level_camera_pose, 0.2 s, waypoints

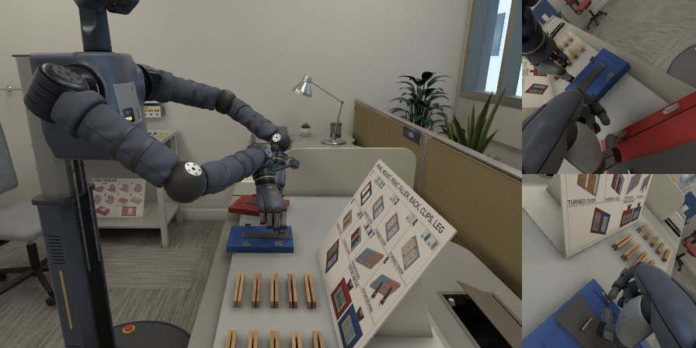R 40 461 957, 1 100 0, 29 0 -96, 6, tips 17 32 107, 18 62 108, 7 43 74, -9 40 66, -21 39 59. L 22 464 1171, -1 100 0, 25 0 97, 6, tips 18 -32 106, 18 -62 108, 6 -43 74, -10 -40 66, -21 -39 59. Base. Camera 541, 0 29 96, 100 1 0
R510615489501600500529500404006t500500500i500500500m500500500r500500500l500500500 L505616543499600500525500597006t500500500i500500500m500500500r500500500l500500500 B500500500

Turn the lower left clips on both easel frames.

R510616485500600500511500401006t500499500i499500500r500500499 L505616543500600499525501597006t500500499
